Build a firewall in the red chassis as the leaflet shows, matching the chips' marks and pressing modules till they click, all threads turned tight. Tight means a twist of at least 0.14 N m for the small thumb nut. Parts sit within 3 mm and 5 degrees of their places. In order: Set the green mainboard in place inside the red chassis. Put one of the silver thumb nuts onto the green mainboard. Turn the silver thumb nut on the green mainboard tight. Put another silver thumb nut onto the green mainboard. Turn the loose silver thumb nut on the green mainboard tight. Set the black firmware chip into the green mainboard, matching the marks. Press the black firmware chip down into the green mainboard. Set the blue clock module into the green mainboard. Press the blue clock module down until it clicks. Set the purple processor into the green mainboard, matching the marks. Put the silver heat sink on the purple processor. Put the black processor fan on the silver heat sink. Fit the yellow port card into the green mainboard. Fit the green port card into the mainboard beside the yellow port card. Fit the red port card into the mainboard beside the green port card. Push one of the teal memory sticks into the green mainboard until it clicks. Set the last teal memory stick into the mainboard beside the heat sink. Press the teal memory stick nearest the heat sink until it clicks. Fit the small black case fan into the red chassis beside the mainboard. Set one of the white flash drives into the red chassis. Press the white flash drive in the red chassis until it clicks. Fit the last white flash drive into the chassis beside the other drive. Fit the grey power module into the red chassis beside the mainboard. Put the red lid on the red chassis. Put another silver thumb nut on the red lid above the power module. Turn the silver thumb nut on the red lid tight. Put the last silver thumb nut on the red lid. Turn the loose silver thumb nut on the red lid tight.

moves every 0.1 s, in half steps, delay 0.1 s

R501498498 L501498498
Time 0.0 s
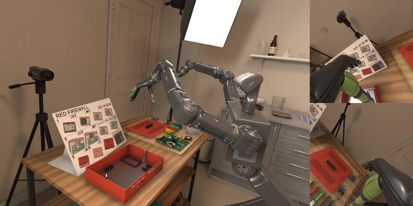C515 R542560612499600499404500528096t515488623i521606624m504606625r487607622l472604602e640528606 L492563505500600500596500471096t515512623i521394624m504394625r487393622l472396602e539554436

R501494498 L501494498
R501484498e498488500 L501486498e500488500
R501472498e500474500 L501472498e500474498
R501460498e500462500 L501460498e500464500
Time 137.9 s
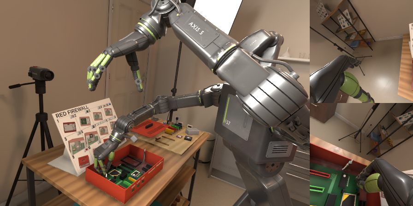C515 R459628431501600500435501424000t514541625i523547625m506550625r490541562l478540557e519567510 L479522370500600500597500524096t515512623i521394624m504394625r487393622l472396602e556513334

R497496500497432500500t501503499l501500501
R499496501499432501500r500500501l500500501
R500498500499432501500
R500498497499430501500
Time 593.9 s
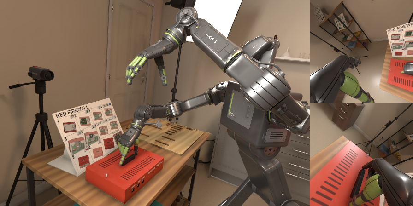C515 R483616446498600501448499415066t515490624i515600625m506543573r490540563l479539559e539579528 L497522404500600500597500523096t515512623i521394624m504394625r487393622l472396602e573513369

R503472500i500503499r500500502
R503484500r500500502
hold
hold
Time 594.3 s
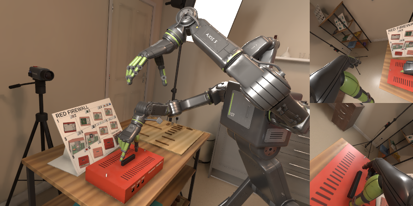C515 R483613446498600501448499415066t515491624i515601625m506543574r490540566l479539559e539578528 L497522404500600500597500523096t515512623i521394624m504394625r487393622l472396602e573513369

hold
Ri501502499m500500501
Rt500499500i503503499m499501512
Rt500498500i506505499m498514535
Rt500497499i507506498m499537547
Ri506506498m501558538
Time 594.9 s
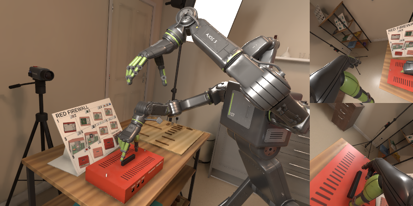C515 R483613446498600501448499415070t515489624i519602626m505548598r490540566l479539559e539578528 L497522404500600500597500523096t515512623i521394624m504394625r487393622l472396602e573513369

Rm502544519
Rm501528502
Rm500512499
hold
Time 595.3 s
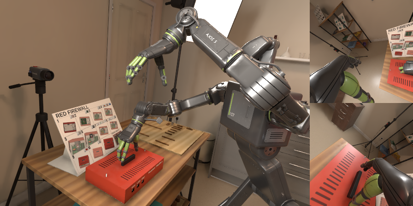C515 R483613446498600501448499415096t515489623i523602626m506601626r490540566l479539559e539578528 L497522404500600500597500523096t515512623i521394624m504394625r487393622l472396602e573513369

hold
hold
hold
R508478512t500513502i500495500m500493500
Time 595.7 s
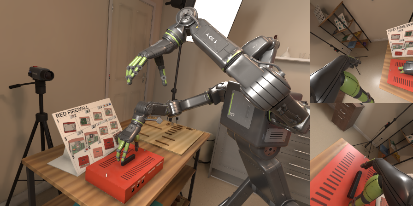C515 R483613446498600501448499415096t515488623i523602626m506606625r490540566l479539559e539578528 L497522404500600500597500523096t515512623i521394624m504394625r487393622l472396602e573513369

R513460528500498500500t500518502i500490500m500488500
R522458556500496500500m500488500e504486555
R535468581500494500500t500512500m500488500e515490579
R541480600500494500500t500511500i500494499m500488500e528494596
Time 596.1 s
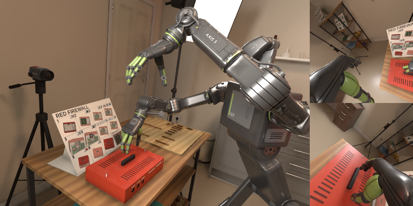C515 R488605457497600500450499413071t515506625i523591626m506593625r490540566l479539559e540576540 L497522404500600500597500523096t515512623i521394624m504394625r487393622l472396602e573513369

R544488611499494499500t500513500i500490500m500488500
R547496614500496497500t500512500i500489500m500488500
R547498614500496497500t500510500i500489500m500488500
R546500613t500507500i500489500m500488500
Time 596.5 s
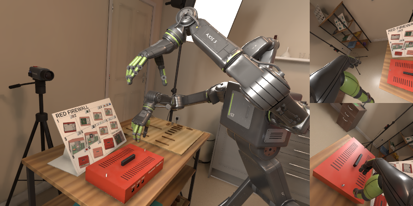C515 R497604481498600500453499412044t515520625i523580626m506577626r490540566l479539559e551574563 L497522405500600500597500523096t515512623i521394624m504394625r487393622l472396602e573513369

R546498613501500499500t500502500i500490500m500495500
R549498613501502499500t500502500m500496500
R549498613501504499500t500503499i500498499m500498499
R546498613500506497500t501510498i500496499m500494499r500501498l500501499
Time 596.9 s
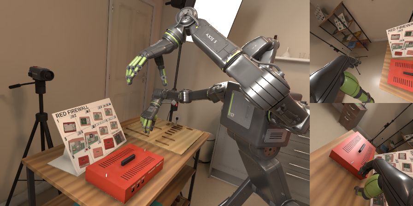C515 R507604506498600500452499413031t515524625i523570626m506570625r490540566l479539559e569564583 L497522405500600500597500523096t515512623i521394624m504394625r487393622l472396602e573513369

R546498613500508497500t500501500i500499500m500499500r500500501l500500501
R547498611501510499500r500500501l500500501
R547498608500510500500l500500501
R547498611500512500500
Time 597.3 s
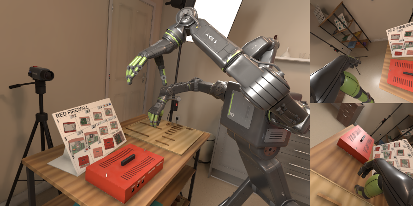C515 R517604530498600500446499416029t515526624i523569626m506569625r490540566l479539560e588538594 L497522405500600500597500523096t515512623i521394624m504394625r487393622l472396602e573513369

R546496613501514499500t500499500e569396501
R546496613501514499500t500499500
R546498613499514499500
R546500613499514499500
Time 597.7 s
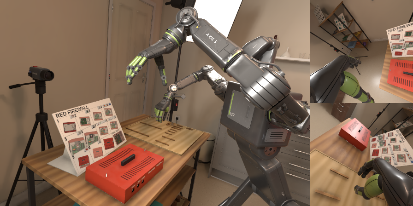C515 R526604555498600500437499422030t515524624i523569626m506569625r490540566l479539560e603520594 L497522404500600500597500523096t515512623i521394624m504394625r487393622l472396602e573513369

R547498611501512499500
R547498611501512499500
R547496611501512499500
R547496611501510499500e548520501
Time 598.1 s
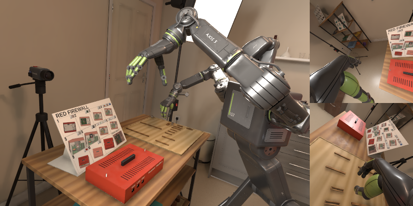C515 R536604580499600500430499429030t515524625i523569626m506569625r490540566l479539560e616519594 L497522405500600500597500523096t515512623i521394624m504394625r487393622l472396602e573513369

R546498610500508500500e545536504
R546502610500506500500e530542506
R546508610501504499500e519546506
R543526602e503552508
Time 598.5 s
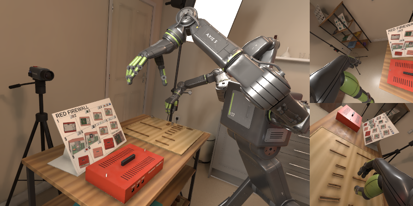C515 R545605604499600499426499432030t515524625i523569626m506569625r490540566l479539560e624528594 L497522405500600500597500523096t515512623i521394624m504394625r487393622l472396602e573513369

R538546589501502499500e488556510
R530560568e483560509
R520564546e476552508
R511558524e478542504 Le497502503
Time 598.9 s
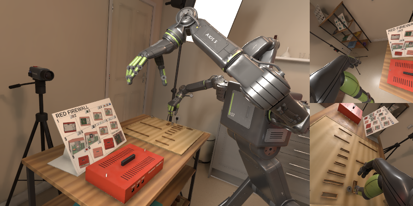C515 R552618620499600499426499433030t515524625i523569626m506569625r490540566l479539560e621540596 L497522405500600500597500523096t515512623i521394624m504394625r487393622l472396602e573514369

R506546508e485536502
R503524500e493524502
Re496508502
R504498498
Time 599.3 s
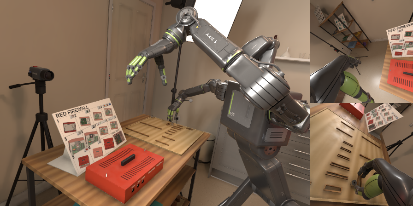C515 R552624621499600500426499433030t515524625i523569626m506569625r490540566l479539560e619545596 L497522404500600500597500523096t515512623i521394624m504394625r487393622l472396602e573514369

hold
hold
R501498499
R500498497
hold
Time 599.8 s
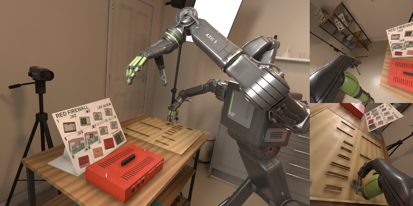C515 R552625621499600500426499433030t515524625i523569626m506569625r490540566l479539560e619544596 L497522405500600500597500523096t515512623i521394624m504394625r487393622l472396602e573514369

R501498496
hold
hold
hold
R503508500500498500500
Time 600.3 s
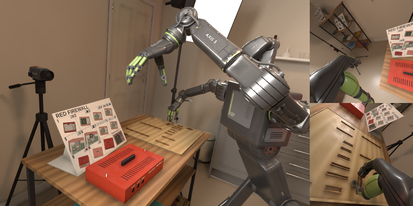C515 R552625621499600500426499433030t515524625i523569626m506569625r490540566l479539560e619544596 L497522405500600500597500523096t515512623i521394624m504394625r487393622l472396602e573514369

R504520501
R501526501e489524500
R501528499e493526499
R501526499e493526499
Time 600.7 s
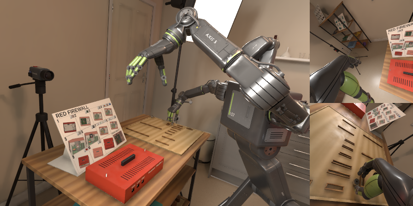C515 R552630621499600500426499432030t515524625i523569626m506569625r490540566l479539560e618549596 L497522404500600500597500523096t515512623i521394624m504394625r487393622l472396602e573514369

R501520499500500500500e494522497
R501510499
hold
hold
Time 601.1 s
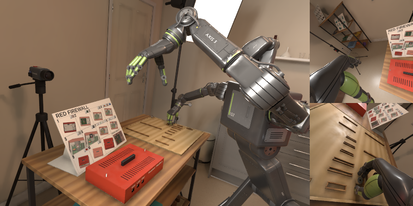C515 R552634621499600500426499432030t515524625i523569626m506569625r490540566l479539560e617551596 L497522405500600500597500523096t515512623i521394624m504394625r487393622l472396602e573514369

R503496497
hold
Rt500506500i500495500m500495500
hold
Ri500494500m500495500
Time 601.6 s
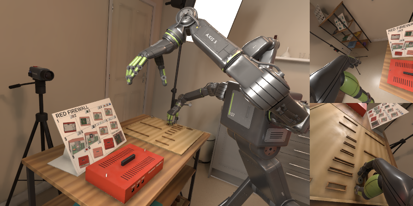C515 R552634621499600500426499432025t515527625i523567626m506567625r490540566l479539560e617551596 L497522404500600500597500523096t515512623i521394624m504394625r487393622l472396602e573514369

Rt500505500i500494500m500495500
Rt500504500i500494500m500495500
Rt500505500i500494500m500495500
Rt500500499i500499500m500495500
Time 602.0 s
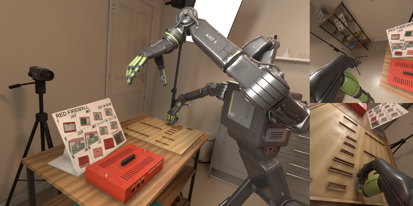C515 R552634621499600500426499432015t515531625i524561626m506561626r490540566l479539560e617551596 L497522404500600500597500523096t515512623i521394624m504394625r487393622l472396602e573514369

Rt501508497i499496498m500497498r500500499l500500499
Rt502516495i499493497m500494497r500500497l500500497
Rt502520494i499491497m500494496l501500497
Rt501515496i499493498m500495498r500500497
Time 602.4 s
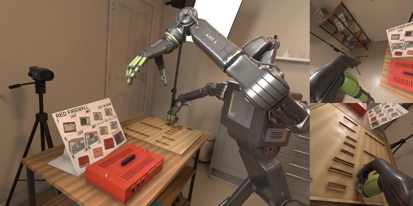C515 R552634621499600500426499432012t515533624i524560625m506560625r490540564l479539558e617551596 L497522405500600500597500523096t515512623i521394624m504394625r487393622l472396602e573514369

R501494499i498492497m500494497r500500497l501501497
R501490499t501513496
R503486497r500500497
R503480497t501514495r500500497l500500498
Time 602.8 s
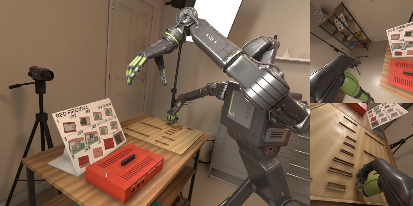C515 R552633621499600500426499432012t515533624i524560625m506560625r491540561l479540555e618551596 L497522405500600500597500523096t515512623i521394624m504394625r487393622l472396602e573514369

R503470500
R503462500t502515495r500501497l500500498
R503458497l500501498
R503462497t502516495m499493497
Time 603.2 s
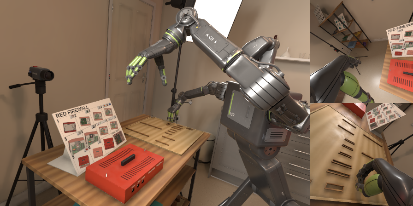C515 R552627621499600500426499432012t515533624i524560625m506560625r491540558l479540553e620548596 L497522405500600500597500523096t515512623i521394624m504394625r487393622l472396602e573514369

R501476499i499491497r499501499
R501490499l500501499
Rt502517495r499501499
Rm500492497r500502499
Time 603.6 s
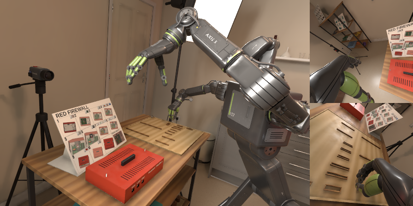C515 R552623621499600500426499432011t515533624i524559625m506560625r490541557l478542551e621547596 L497522404500600500597500523096t515512623i521394624m504394625r487393622l472396602e573514369

R501494499t502517494i498490497
R501474496
R501450490
R495432473500496500500
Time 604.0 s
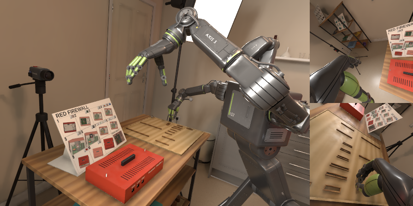C515 R552619621499600500426499432011t515534624i525560626m506560625r490543556l478542551e623545596 L497522405500600500597500523096t515512623i521394624m504394625r487393622l472396602e573514369

R487424452500490500500
R476430426499486501500
R468446405497482500500t502518494i497489496m500491496
R464468394499478499500
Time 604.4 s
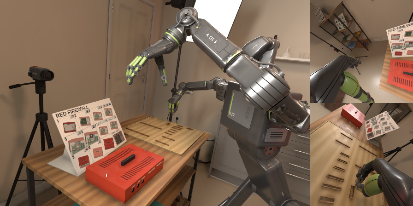C515 R548605609499600499432499427011t515534624i525560626m506560625r490543556l478542551e626540595 L498522404500600500597500523096t515512623i521394624m504394625r487393622l472396602e573514369

R463486390500476500500
R461494388499472501500
R461498388497470500500
R463498387497470500500
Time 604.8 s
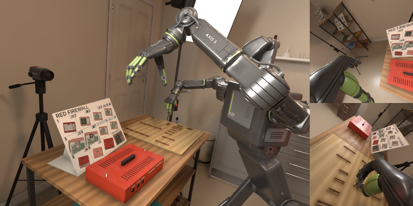C515 R539602585500600499448499415011t515534624i524560626m506560625r490543556l478542551e620539596 L497522404500600500597500523096t515512623i521394624m504394625r487393622l472396602e573514369

R463496387499468501500
R463496387499466501500
R463498387499466501500
R464498388499466501500
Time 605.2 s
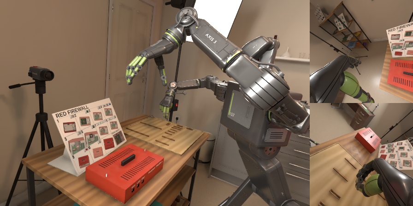C515 R531602560500600498470499405011t515534624i524560626m506560625r490543556l478542551e605540597 L497522404500600500597500523096t515512623i521394624m504394625r487393622l472396602e573514369

R464496388499464501500
R463496387499464499500
R463496387499464499500
R463498387499466501500
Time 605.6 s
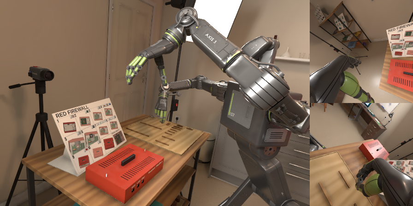C515 R522602536501600498497498400011t515534624i524560626m506560625r490543556l478542551e582543593 L497522405500600500597500523096t515512623i521394624m504394625r487393622l472396602e573514369

R463498387499468501500
R464496388499468501500e393510439
R464496388499468501500e397506429
R463496387499472501500e400504419
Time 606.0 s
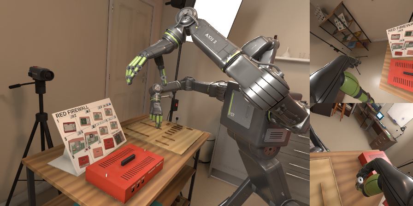C515 R514602512501600498522497402011t515534624i524560626m506560625r490543556l478542551e559545580 L497522404500600500597500523096t515512623i521394624m504394625r487393622l472396602e573514369

R464500388500474500500
R466504392500476500500
R467510397499478501500
R472520409499482501500
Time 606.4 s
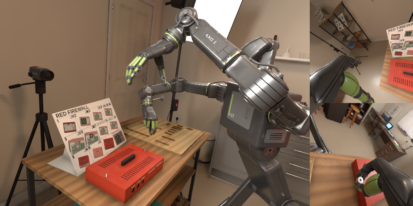C515 R505603488503600498540497409011t515534624i524560626m506560625r490543556l478542551e541548560 L497522404500600500597500523096t515512623i521394624m504394625r487393622l472396602e573514369

R479530429499488501500
R488538459500494500500
R498538485e490516472
R503524497499500501500e495508487
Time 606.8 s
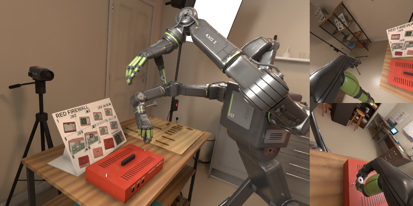C515 R501611475503600498548497412011t515534624i524560626m506560625r490543556l478542551e536552549 L497522404500600500597500523096t515512623i521394624m504394625r487393622l472396602e573514369

hold
hold
hold
hold
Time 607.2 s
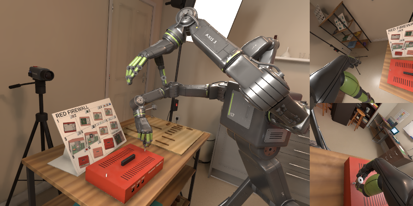C515 R501613475503600497548496412011t515534624i524560626m506560625r490543556l478542551e536552548 L497522404500600500597500523096t515512623i521394624m504394625r487393622l472396602e573514369

hold
R501498501
hold
hold
R503496500
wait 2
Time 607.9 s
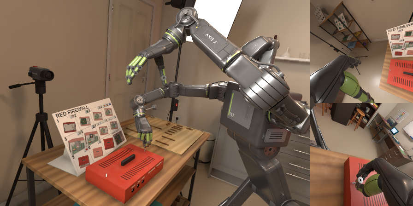C515 R501613475503600497548496412011t515534624i524560626m506560625r490543556l478542551e536552549 L497522404500600500597500523096t515512623i521394624m504394625r487393622l472396602e573514369

R503502500501498501500
R503506503
R504506501
R503504500
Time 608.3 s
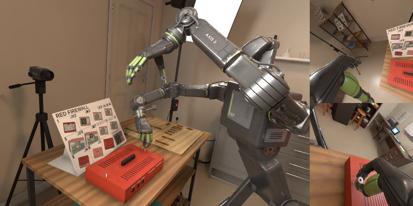C515 R501614475502600498548497412011t515534624i524560626m506560625r490543556l478542551e536553549 L497522404500600500597500523096t515512623i521394624m504394625r487393622l472396602e573514369

R501502499
hold
hold
hold
R503498500499500499500
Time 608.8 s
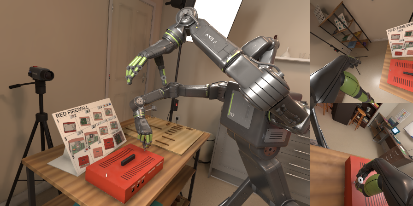C515 R501614475502600498548497412011t515534624i524560626m506560625r490543556l478542551e536553548 L497522404500600500597500523096t515512623i521394624m504394625r487393622l472396602e573514369

R503500500
R503502500
R503502500
R503502500
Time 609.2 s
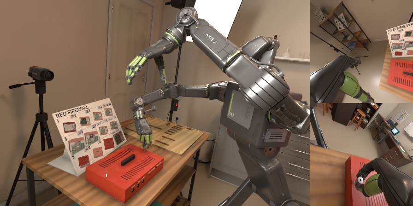C515 R501615475503600497548496413011t515534624i524560626m506560625r490543556l478542551e536554548 L497522404500600500597500523096t515512623i521394624m504394625r487393622l472396602e573514369

R503504500
R503504500
R503502500
hold
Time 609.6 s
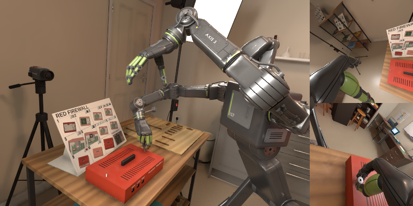C515 R501616475503600497548496412011t515534624i524560626m506560625r490543556l478542551e536554548 L497522404500600500597500523096t515512623i521394624m504394625r487393622l472396602e573514369

hold
Rt501518494
hold
hold
R501502499
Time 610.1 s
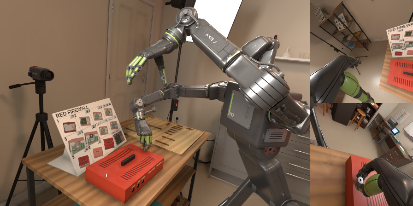C515 R501616475503600497548496412011t515533624i524560626m506560625r490543556l478542551e536554548 L497522404500600500597500523096t515512623i521394624m504394625r487393622l472396602e573514369

R503506500500506500500
R503504500500538500500
R501500501500572500500e524488554
R501500501500584500500
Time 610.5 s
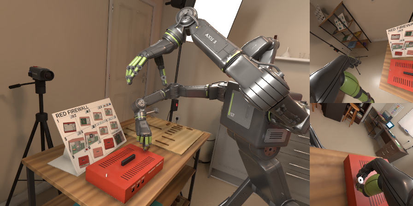C515 R501617475502600497523496403011t514533624i524559625m506559625r490543556l478542551e539553555 L497522404500600500597500523096t515512623i521394624m504394625r487393622l472396602e573514369

R501500501500582500500e522460547
R501500501500572500500
R501500501500560500500
R503500500500554500500
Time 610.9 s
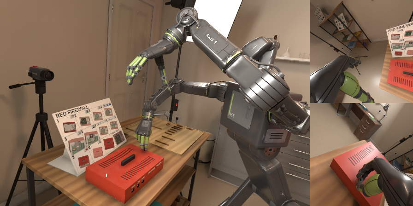C515 R501617475501600496470497405011t514533624i524559626m506559625r490543556l478542551e542545562 L498522404500600500597500523096t515512623i521394624m504394625r487393622l472396602e573514369

R503500500500552500500e506494508 Le497500500
R504500501500556500500e510528512
R503502500500560500500e510550509
R503500500500558500500e507554501
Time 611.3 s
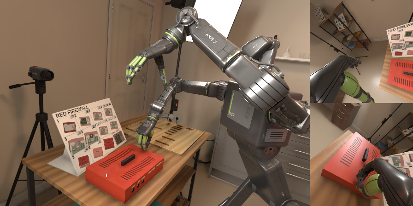C515 R501618475499600496434497425011t514533624i524559625m506560625r490543556l478542551e544549564 L497522404500600500597500523096t515512623i521394624m504394625r487393622l472396602e573514369

R501498501500538503500
R500500500501516501500
Rt504516495i498491497m500492496
R501500501500500500500t504518494i498490496
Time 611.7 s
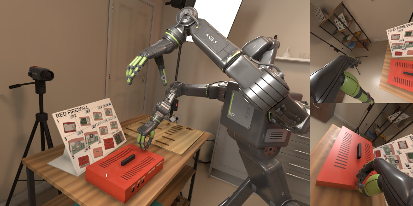C515 R501618476498600496422496437011t514533624i524559625m506560625r490543556l478542551e545553564 L498522404500600500597500523096t515512623i521394624m504394625r487393622l472396602e573514369

Rm500491496
Rt503519493i498489496
Rt502515495i499491497m499493497
R501498499504500498500t501506499i499497499m500497499
R500496497508500497500t500499500i500501500m500501500
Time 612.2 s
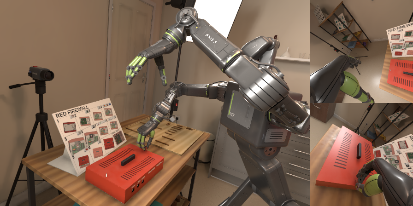C515 R501618476498600496422496437011t515533624i524559625m506560625r490543556l478542551e544553564 L497522404500600500597500523096t515512623i521394624m504394625r487393622l472396602e573514369

R500490497506498497500t500497500i499503500m500503500
R501484499t500497500i500504500m500504500
R504476501
R509472502500498500500
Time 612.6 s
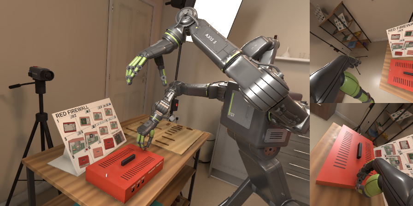C515 R501616475500600500423500437019t515529625i524563625m506563625r490543556l478542551e544551563 L497522404500600500597500523096t515512623i521394624m504394625r487393622l472396602e573514369

R507480504i500501500r500499502l500499501
Rr500498506l501498505
Rr500499505l500498504
Rr500499503l501498504
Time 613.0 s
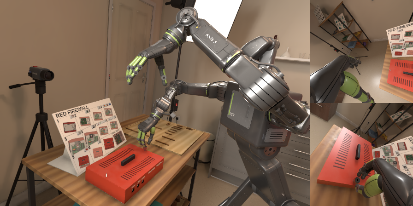C515 R501613476500600500423500436020t515529625i524564625m507564625r490541559l479540554e544550564 L498522404500600500597500523096t515512623i521394624m504394625r487393622l472396602e573514369

Rr500500502l500499504
hold
R504498498500488500500t500506500i500495500m500495500r500499505l500500503
R503500500501460501500e500484503
